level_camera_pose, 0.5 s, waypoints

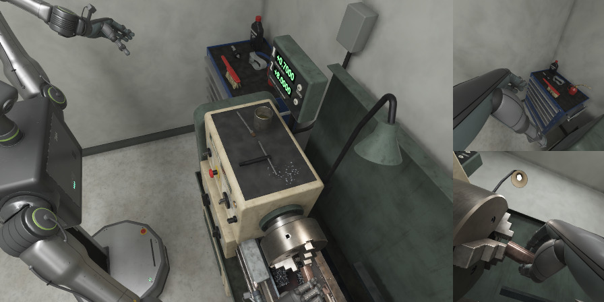R 290 998 211, 78 34 53, 38 -92 2, 31, tips 18 28 148, 24 77 149, 5 76 148, -15 74 144, -33 75 129. L -397 604 1031, 67 74 6, 11 -2 -99, 114, tips 18 13 147, 25 -124 148, 5 -124 149, -15 -125 145, -33 -123 122. Camera 2075, 0 79 62, 100 -1 0
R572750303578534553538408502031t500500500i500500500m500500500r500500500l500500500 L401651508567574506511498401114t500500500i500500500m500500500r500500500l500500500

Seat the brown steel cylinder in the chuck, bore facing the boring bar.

R572748305578537551536407512016t505540486i500481493m501494497r500496499
